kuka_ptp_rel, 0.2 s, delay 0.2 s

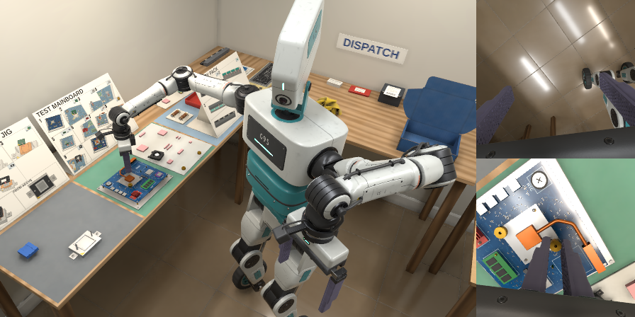R joints 80 71 -93 82 -92 77 -156, 460 -490 63, 0 0 -100, -22 -98 0, 17. L joints 1 134 7 91 135 -96 6, 362 447 415, 0 0 -100, 0 -100 0, 128. Torso joints 387. Base. Camera 767 748 1146, -44 -63 -64, -84 54 5

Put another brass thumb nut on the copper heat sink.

R: PTP_REL {A1 -0.25, A2 -0.18, A3 -0.06, A4 -0.21, A5 -0.03, A6 -0.29, A7 -0.02}
R: GRIP(0.0)
